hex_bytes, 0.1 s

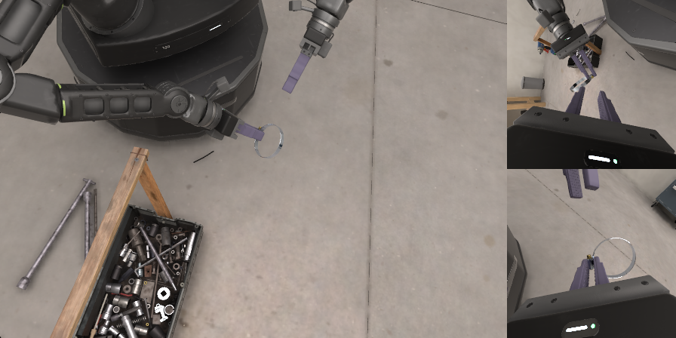R 105 929 490, 77 64 6, 51 -54 -67, 13. L 179 849 584, -40 61 -68, 21 79 58, 31. Camera 1178, 10 92 39, 99 -11 0

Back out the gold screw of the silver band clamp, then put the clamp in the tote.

72975D76981D7AA745FFF807803736800800800742
